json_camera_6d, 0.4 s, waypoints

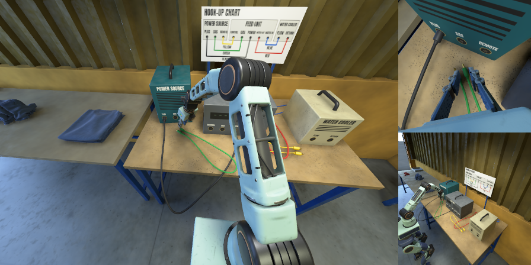R -109 -57 874, -30 40 87, 73 -49 48, 27. Base. Camera 662, 0 -69 -72
{"arm": {"position": [-0.109, -0.057, 0.874], "rotation": [-0.618, -0.773, 0.141, 0.726, -0.493, 0.479], "gripper": 0.027}, "base": [0.000, 0.000, 0.000]}

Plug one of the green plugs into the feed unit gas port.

{"arm": {"position": [-0.112, -0.046, 0.891], "rotation": [-0.704, -0.694, 0.151, 0.651, -0.546, 0.526], "gripper": 0.023}, "base": [0.000, 0.000, 0.000]}
